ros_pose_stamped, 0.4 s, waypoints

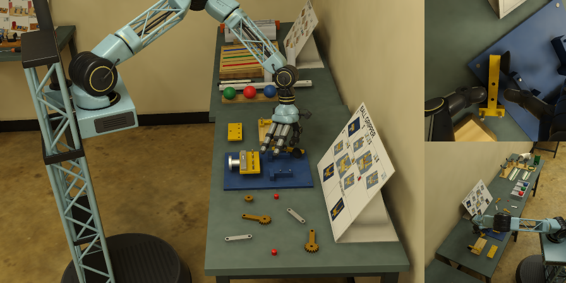R 727 -196 33, -9 -24 -97, -86 -48 20, 28, tips 0 -27 158, 30 124 157, 0 25 160, -30 124 157. Camera -23 -1739 1113, 24 82 -52, 95 -32 -7
pose: {position: {x: 0.7268, y: -0.1959, z: 0.0326}, orientation: {x: 0.860, y: -0.494, z: 0.022, w: 0.127}}
gripper: {position: 0.0284}
thumb: {thumb_x: 0.0000, thumb_y: -0.0270, thumb_z: 0.1576}
index: {index_x: 0.0303, index_y: 0.1244, index_z: 0.1574}
middle: {middle_x: 0.0000, middle_y: 0.0247, middle_z: 0.1600}
ring: {ring_x: -0.0303, ring_y: 0.1243, ring_z: 0.1574}

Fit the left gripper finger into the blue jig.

pose: {position: {x: 0.7262, y: -0.1960, z: 0.0178}, orientation: {x: 0.860, y: -0.494, z: 0.023, w: 0.126}}
thumb: {thumb_x: 0.0000, thumb_y: -0.0268, thumb_z: 0.1577}
index: {index_x: 0.0303, index_y: 0.1247, index_z: 0.1571}
middle: {middle_x: 0.0000, middle_y: 0.0242, middle_z: 0.1598}
ring: {ring_x: -0.0303, ring_y: 0.1247, ring_z: 0.1571}
